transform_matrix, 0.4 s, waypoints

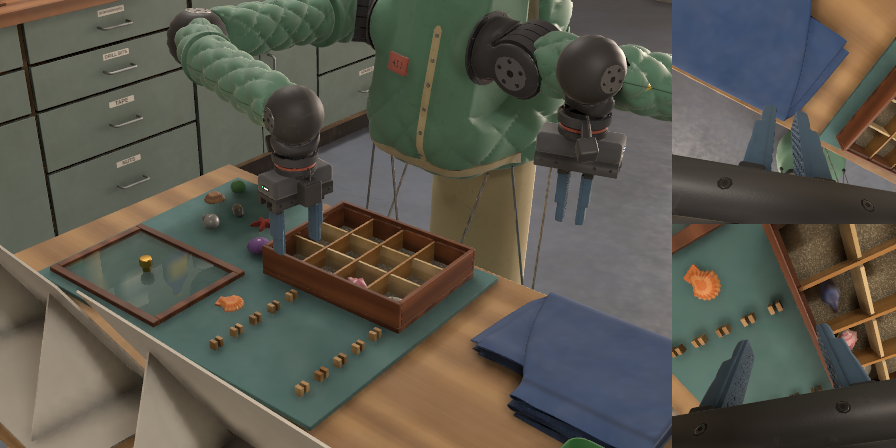R 777 322 121, -1 0 -100, -100 8 1, 59. L 583 680 231, 0 0 -100, 38 -92 0, 16. Base. Camera 1596 1264 822, -61 -63 -48, -72 69 0
right matrix: -0.078 -0.997 -0.006 0.777 -0.997 0.078 -0.003 0.322 0.004 0.006 -1.000 0.121; gripper: 0.059
left matrix: 0.923 0.384 0.001 0.583 0.384 -0.923 -0.004 0.680 0.000 0.004 -1.000 0.231; gripper: 0.016
base: 0.000 0.000 0.000

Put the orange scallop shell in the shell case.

right matrix: -0.300 -0.954 -0.002 0.865 -0.954 0.300 -0.006 0.248 0.006 0.000 -1.000 0.101
left matrix: 0.923 0.384 0.002 0.582 0.384 -0.923 -0.005 0.680 0.000 0.005 -1.000 0.231
